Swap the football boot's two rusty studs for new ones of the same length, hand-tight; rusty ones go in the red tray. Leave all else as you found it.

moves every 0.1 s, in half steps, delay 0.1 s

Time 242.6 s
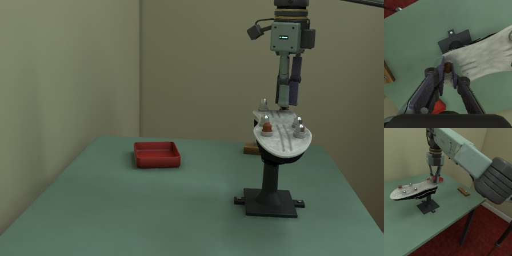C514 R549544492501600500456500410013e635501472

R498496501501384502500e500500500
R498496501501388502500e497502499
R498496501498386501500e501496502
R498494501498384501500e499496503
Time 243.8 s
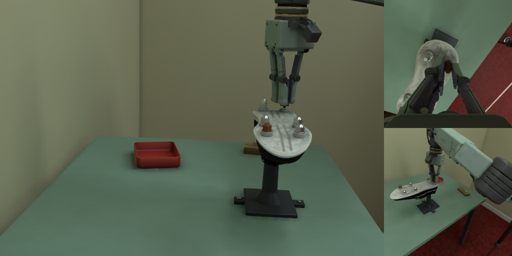C514 R549543492500600500591500541013e635501473

hold
R500500500
hold
R500494500
R500470500500502500500
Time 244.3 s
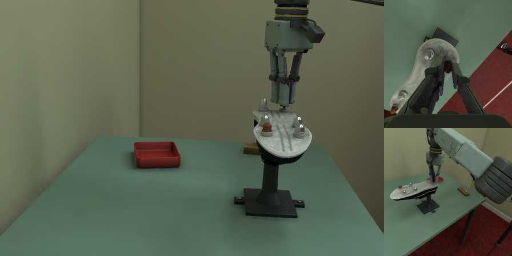C514 R549543492500600500588500548013e635501473

R495446504500504500500
R471442524500508500500
R445456546500514500500
R425486562499518498500e414496526
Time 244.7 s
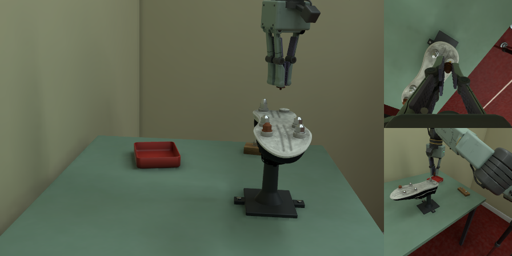C514 R545533495500600500590500544013e632497475

R418514567500518500500e409508526
R418534565500516500500e414516526
R420542564499518503500e418520527
R421548564499518503500
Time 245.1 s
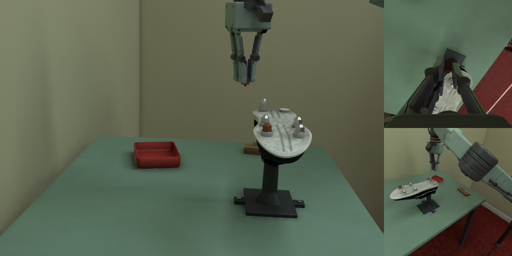C514 R528536509501600500595499532013e613497481

R423554561501518502500
R424556559501516502500
R426558558501516502500
R424560560499518503500
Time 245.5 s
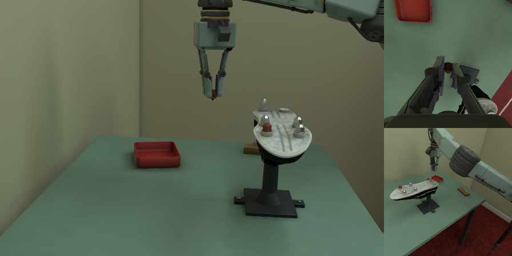C514 R512547522501600500598499519013e596503489

R424562560499518503500
R426562560501518502500
R426562558501518502500
R426562558501516502500
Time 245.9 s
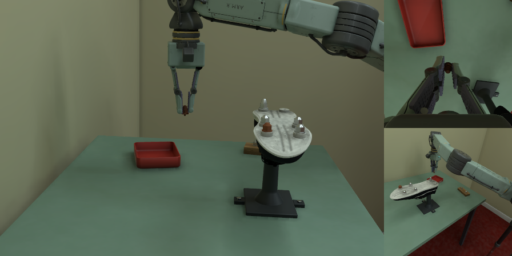C514 R496560535501600500600499506013e581510500

R427560557499516503500
R440548546499514503500
R457536533499510503500
R478518515
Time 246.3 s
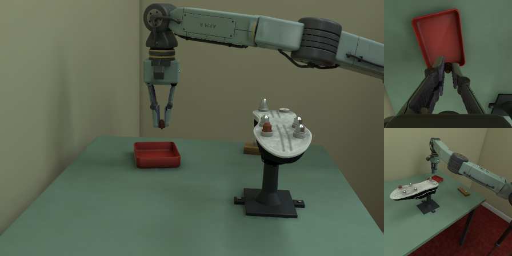C514 R483571546501600500600499495013e568518515

R493508503501502502500
R499500498
hold
R500504500
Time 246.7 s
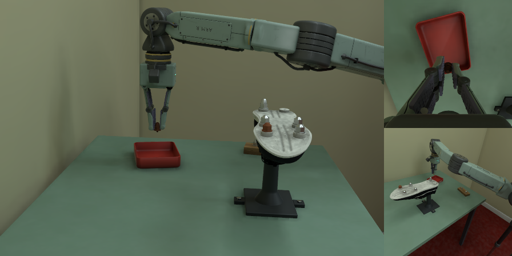C514 R481573547500600500600500494013e566520518

R499524498
R499550496
R499572496
R499578498
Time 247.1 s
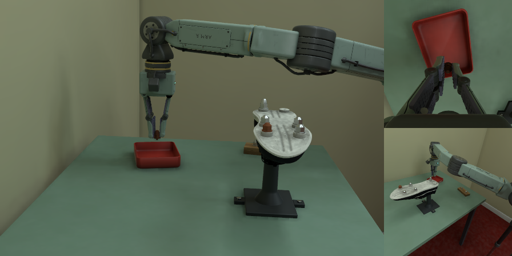C514 R481580547500600500600500494013e566522517

R502564499
R500540500
R499516498
hold
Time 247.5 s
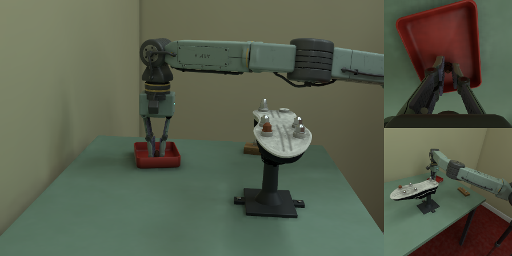C514 R481591547500600500600500494013e566528516

hold
R500500500
R500500500500500500510
hold
hold
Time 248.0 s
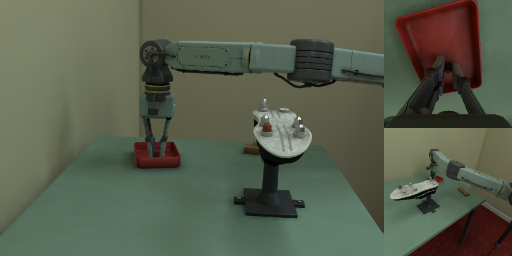C514 R481591546500600500600500494015e566529515

hold
R500494500
R500472500
R505446502
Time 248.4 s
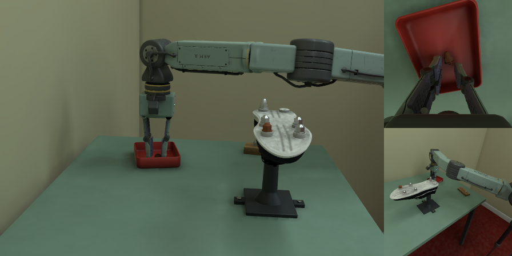C514 R481590546500600500600500494023e566529515

R531434514500504500500
R559438527500506500512
R582460536500506500500
R596482541502508499500
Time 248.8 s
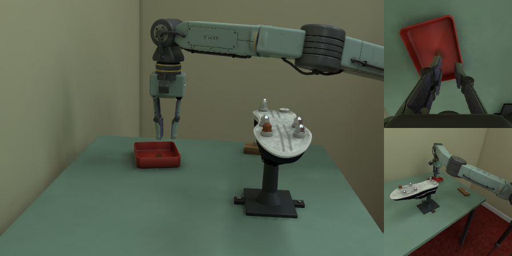C514 R489578550499600500600501491024e569521511

R604496542501508497500e540486447
R604500542501508497500e533490458
R604502544501506497500e532488465
R602502545501506497500e529488470
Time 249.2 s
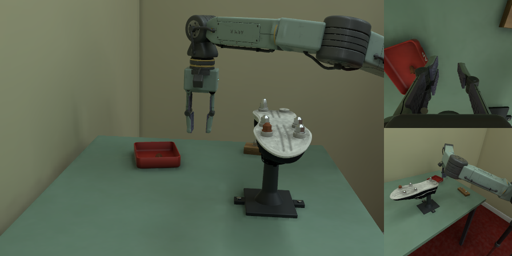C514 R508576558499600500599501486035e578517500

R602502545501508497500
R602502545501508497500
R604502544499508498500
R600502544499508498500
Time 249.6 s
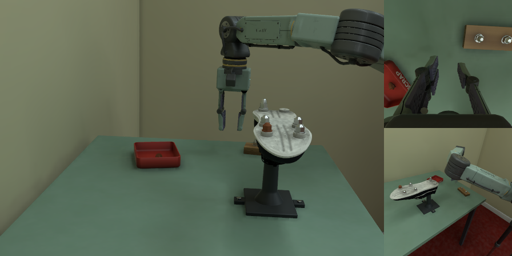C514 R529577567499600500598501481035e584514494

R582502536
R559502525501502497500
R533502513
hold
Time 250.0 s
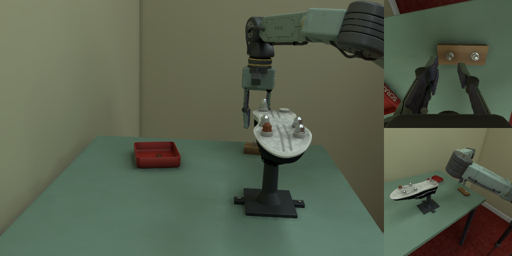C514 R548577574499600499597500477035e587510493

hold
hold
R499520503500502500491e494518496
R499540503
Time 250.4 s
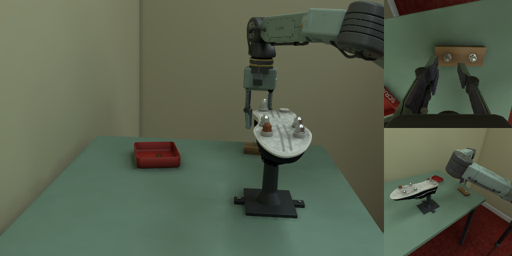C514 R548577574500600500597500477035e587510493

R498550501
R500546500502500499500
R500534500
R500522500
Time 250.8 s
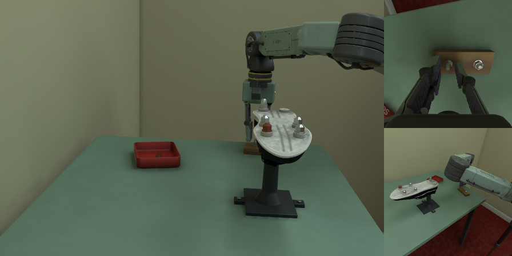C514 R548587575500600500597500476026e585515493

R500508500
R500502500
hold
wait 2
R500500500500500500474
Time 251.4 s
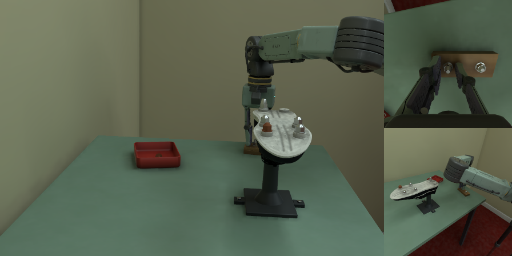C514 R548589575500600500597500476026e584517493

hold
hold
hold
hold
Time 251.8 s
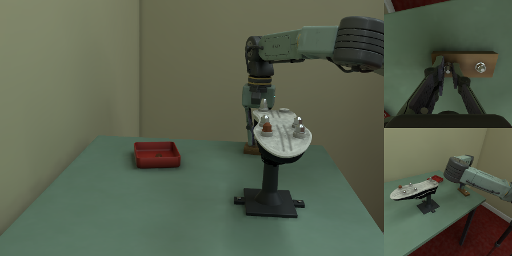C514 R548589575500600500597500476014e584517493

hold
hold
hold
R500494500
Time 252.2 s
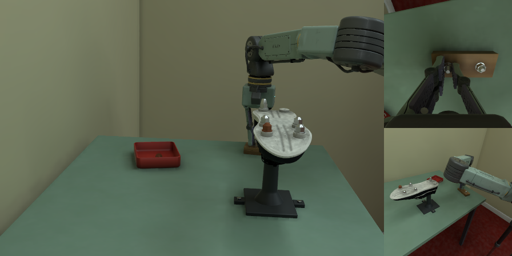C514 R548589575500600500597500476013e584517493

R499472498500498500500
R500444494500492500500
R500422478500484500500
R500408460500478500500
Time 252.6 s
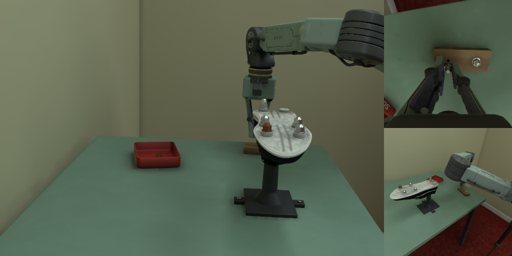C514 R548581574500600501598500480013e586514492

R500408444500472500500
R501410435499468498500e556464473
R503414433499468498500e557468474
R503414428499466498500e558468478
